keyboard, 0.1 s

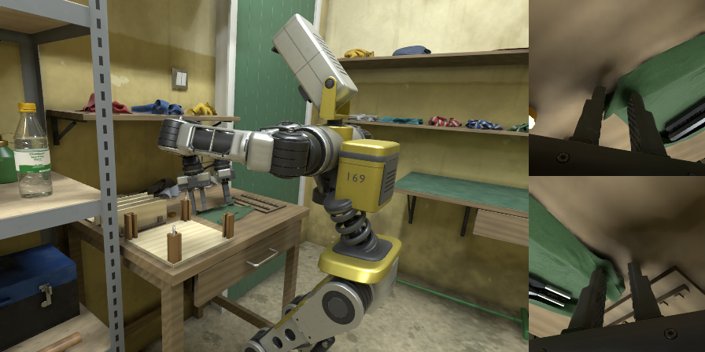R -125 357 1137, 22 97 -14, -23 19 95, 24. L -213 357 1020, 21 97 -15, 98 -20 9, 24. Base. Camera 1182, 1 22 98, 100 -6 0

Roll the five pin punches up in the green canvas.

R> r6 e1 j1 z20 L> a1 r3
